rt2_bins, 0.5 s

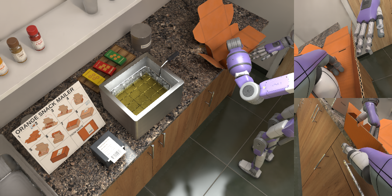R 318 -126 873, 13 16 -98, 62 76 21, 28, tips 55 104 74, 27 140 102, 5 153 102, -17 145 98. L 441 34 930, 0 -1 -100, -24 97 -1, 81, tips 14 1 124, 21 -95 125, 4 -95 125, -13 -96 121. Base. Camera 24 1225 2234, 38 -40 -83, -73 -68 -1

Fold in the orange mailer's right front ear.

0 120 120 129 128 128 138 180 128 128 128 128 128 128 128 128 128 128 128 128 131 125 130 128 128 139 39 128 128 128 128 128 128 128 128 128 128 128 128 128 128 128
